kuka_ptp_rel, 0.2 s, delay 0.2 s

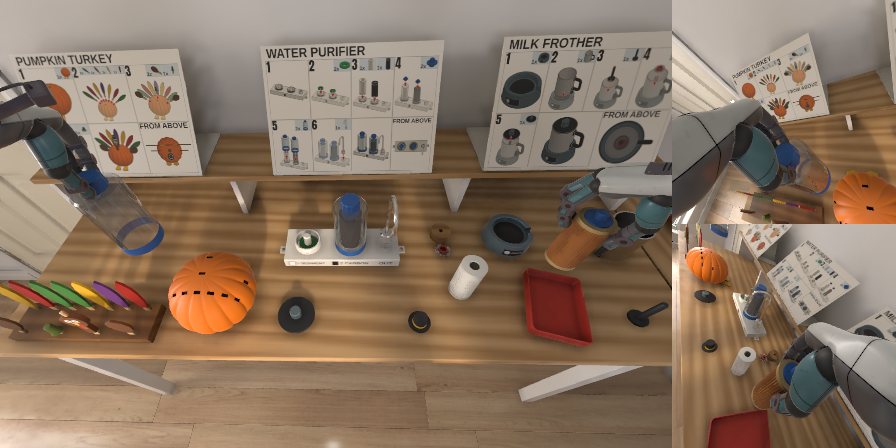R joints 148 107 -106 138 90 -69 7, 453 -411 294, 1 0 -100, 90 43 1, 49, tips 21 22 153, 29 91 155, 5 90 154. L joints 149 66 -110 102 78 -70 48, 763 413 404, 1 0 -100, -99 -17 -1, 37, tips 22 -29 153, 30 -88 155, 5 -85 154. Torso joints 451. Camera 272 104 741, 60 -15 -79, -30 -95 -4

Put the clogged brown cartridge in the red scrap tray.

R: PTP_REL {A1 -2.32, A2 3.67, A3 -2.70, A4 -1.16, A5 -0.78, A6 3.21, A7 -6.87}
R: GRIP(33.9)
L: PTP_REL {A1 0.30, A2 -0.06, A3 0.19, A4 -0.14, A5 0.17, A6 -0.23, A7 -0.16}
L: GRIP(21.9)
SET_torso({t1 -2.7})
